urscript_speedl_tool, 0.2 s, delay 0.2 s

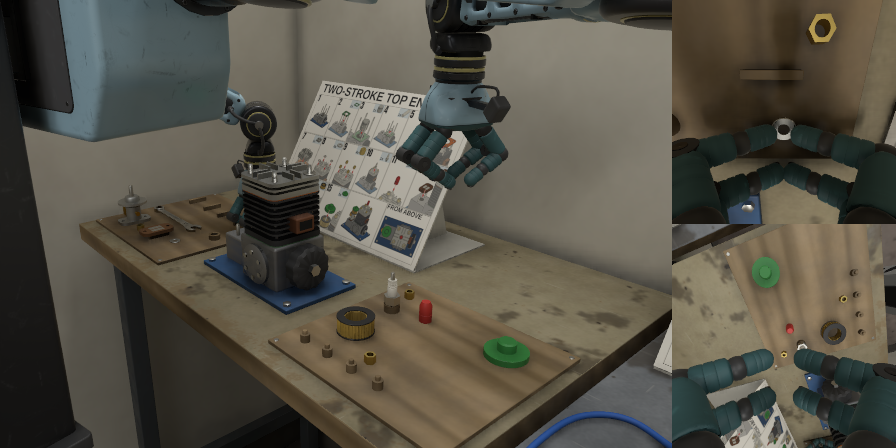R 144 217 722, 0 100 1, -93 0 -38, 14, tips 19 -15 109, 19 15 109, -19 15 109, -19 -15 109. L -142 419 1093, 0 100 0, 76 0 65, 9, tips 19 12 109, 19 -13 109, -19 -7 109, -19 7 109. Base. Camera 412, 0 34 94, 100 0 0

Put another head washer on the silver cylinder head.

speedl(in_tool([0.000, 0.000, 0.000, 0.00, 0.00, 0.00]), a=5) # right
rq_move(222) # right
set_thumb([0.000, 0.000, 0.000]) # right
set_index([0.000, 0.000, 0.000]) # right
set_middle([0.000, 0.000, 0.000]) # right
set_ring([0.000, 0.000, 0.000]) # right
speedl(in_tool([0.001, 0.001, -0.023, 0.00, 0.00, 0.00]), a=5) # left
rq_move(255) # left
set_thumb([0.000, 0.000, 0.000]) # left
set_index([0.000, 0.000, 0.000]) # left
set_middle([0.000, 0.000, 0.000]) # left
set_ring([0.000, 0.000, 0.000]) # left
set_base([0.000, 0.000, 0.00])
